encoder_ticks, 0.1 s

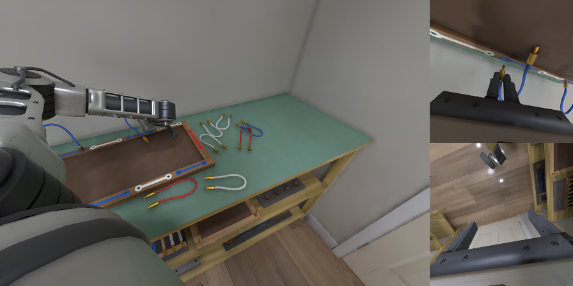R joints -3 134 6 132 -53 63 -109, 300 -290 1054, 0 0 -100, 56 83 0, 110. L joints 93 77 -119 98 -146 84 -62, 407 599 917, 13 80 -59, -99 16 0, 11. Torso joints 420. Base. Head 35 41. Camera 109 49 1301, 61 44 -66, 58 -81 0
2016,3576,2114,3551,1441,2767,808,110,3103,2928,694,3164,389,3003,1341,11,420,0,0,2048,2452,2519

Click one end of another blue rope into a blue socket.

2016,3576,2114,3551,1441,2768,808,110,3096,2924,692,3147,389,2987,1342,0,420,0,0,2048,2451,2519
